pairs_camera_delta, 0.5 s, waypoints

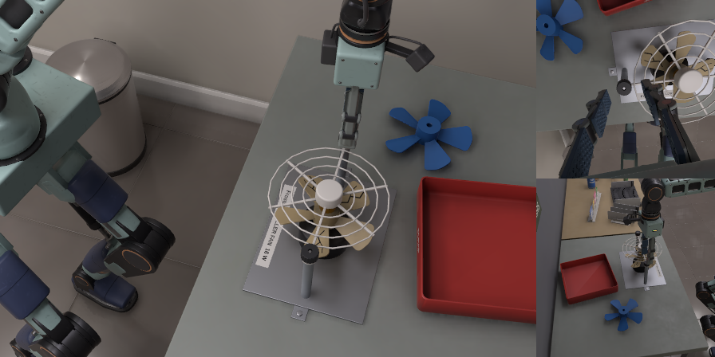R 123 -86 1091, 0 58 82, -15 81 -57, 50. Base. Camera 1018, 0 -58 -82

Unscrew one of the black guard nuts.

position x=-2 y=+15 z=+27 rotation rx=-0.1 ry=-0.4 rz=+0.4 grip=-11 | base forward=+0 left=+0 turn_left=+0.0
